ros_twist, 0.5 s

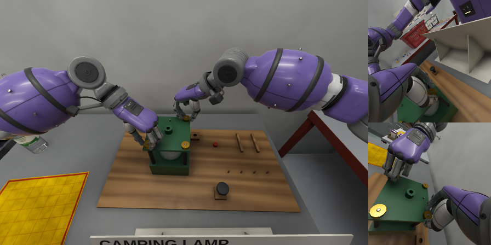R 528 -8 937, 0 0 -100, 46 89 0, 18, tips 13 30 124, 24 63 125, 6 63 124, -10 43 55. L 422 109 936, -1 -5 -100, 32 95 -5, 15, tips 19 -30 124, 25 -62 126, 5 -59 124, -10 -43 56. Base. Head 0 47. Camera 174 0 1287, 68 0 -73, 0 -100 0

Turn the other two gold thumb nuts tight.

right_twist: {linear: {x: 0.000, y: -0.001, z: -0.001}, angular: {x: 0.05, y: 0.00, z: 0.99}}
right_gripper: {position: 0.024}
right_thumb: {thumb_x: -0.001, thumb_y: -0.006, thumb_z: 0.000}
right_index: {index_x: 0.001, index_y: 0.008, index_z: -0.001}
right_middle: {middle_x: 0.000, middle_y: 0.005, middle_z: 0.000}
right_ring: {ring_x: 0.000, ring_y: 0.000, ring_z: 0.000}
left_twist: {linear: {x: 0.003, y: -0.001, z: 0.002}, angular: {x: 0.01, y: -0.01, z: 0.82}}
left_gripper: {position: 0.027}
left_thumb: {thumb_x: -0.003, thumb_y: 0.014, thumb_z: 0.002}
left_index: {index_x: 0.000, index_y: -0.014, index_z: 0.000}
left_middle: {middle_x: -0.002, middle_y: -0.017, middle_z: 0.000}
left_ring: {ring_x: 0.000, ring_y: 0.002, ring_z: 0.008}
cmd_vel: {linear: {x: 0.000, y: 0.000}, angular: {z: 0.000}}
head: {pan: 0.00, tilt: 0.00}
